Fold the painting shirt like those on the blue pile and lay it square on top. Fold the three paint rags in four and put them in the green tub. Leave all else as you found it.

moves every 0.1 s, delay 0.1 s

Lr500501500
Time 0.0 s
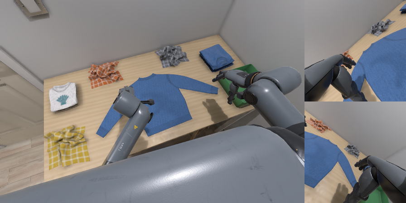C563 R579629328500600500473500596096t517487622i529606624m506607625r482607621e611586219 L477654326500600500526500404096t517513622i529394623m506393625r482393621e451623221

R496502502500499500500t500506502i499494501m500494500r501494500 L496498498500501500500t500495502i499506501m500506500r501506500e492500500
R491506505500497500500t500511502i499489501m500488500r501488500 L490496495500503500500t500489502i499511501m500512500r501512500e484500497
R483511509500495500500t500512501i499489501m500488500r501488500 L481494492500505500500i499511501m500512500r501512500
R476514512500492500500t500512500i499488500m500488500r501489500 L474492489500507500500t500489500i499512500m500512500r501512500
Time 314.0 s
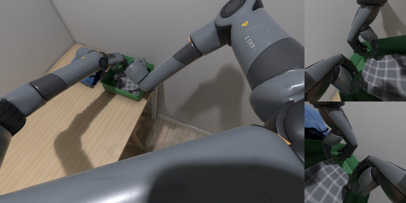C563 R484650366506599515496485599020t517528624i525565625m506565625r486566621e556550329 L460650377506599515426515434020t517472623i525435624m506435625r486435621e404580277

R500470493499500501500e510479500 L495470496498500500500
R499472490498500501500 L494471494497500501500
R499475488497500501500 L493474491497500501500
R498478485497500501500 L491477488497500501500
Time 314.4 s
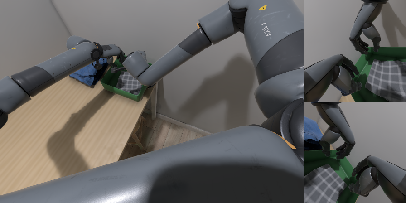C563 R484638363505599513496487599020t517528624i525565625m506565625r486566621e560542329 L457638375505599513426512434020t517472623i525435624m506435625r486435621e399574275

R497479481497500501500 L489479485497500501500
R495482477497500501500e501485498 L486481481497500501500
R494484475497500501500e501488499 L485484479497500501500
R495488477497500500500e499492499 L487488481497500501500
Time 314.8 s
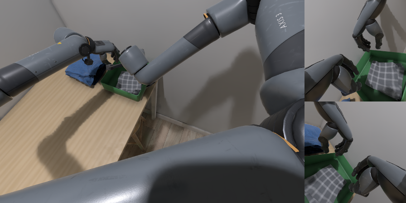C563 R483629356503599510496490599020t517528624i525565625m506565625r486566621e562537328 L453629369504599510426509434020t517472623i525435624m506435625r486435621e393570271

R496492482498500500500e500495500 L490492486
R498497490 L495498492
L498498498
hold
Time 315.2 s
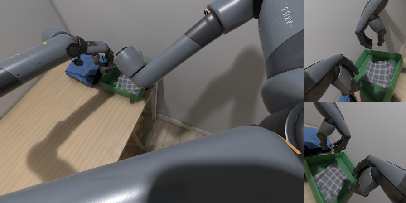C563 R481626348503600507496493600020t517528624i525565625m506565625r486566621e562536328 L449626363503600507426507433020t517472623i525435624m506435625r486435621e388567266

hold
hold
B500500508
B500500522
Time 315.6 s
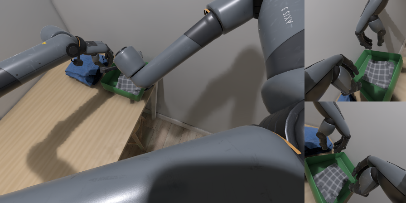C563 R481626348503600507496493600020t517528624i525565625m506565625r486566621e561536328 L448626363503600507426507433020t517472623i525435624m506435625r486435621e388567266

R499500500 B500500540
L497501499 B500500555
R497500498 B500500565
B500500570
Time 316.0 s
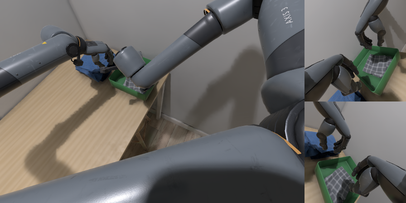C564 R481626348502600507496493600020t517528624i525565625m506565625r486566621e558536329 L448626363503600507426506433020t517472623i525435624m506435625r486435621e387567262

L500499499 B500500571
B500500569
B500500563
B500500553
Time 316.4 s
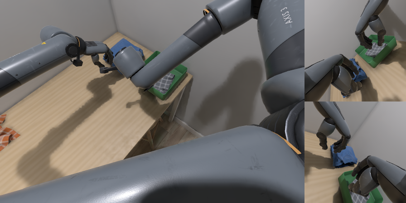C563 R481626348503600507496493600020t517528624i525565625m506565625r486566621e561536328 L448626363503600507426507433020t517472623i525435624m506435625r486435621e388567266

B500500540
B500500524
R502500501 L503500501
R503500501 B500500500
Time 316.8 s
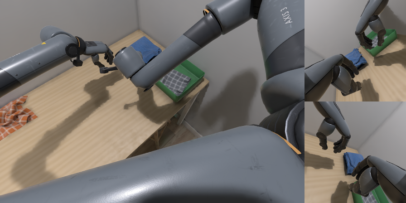C563 R481626348503600507496493600020t517528624i525565625m506565625r486566621e562536328 L448626363503600507426507433020t517472623i525435624m506435625r486435621e389567266

B500500500
B500500503
B500500506
B500500509
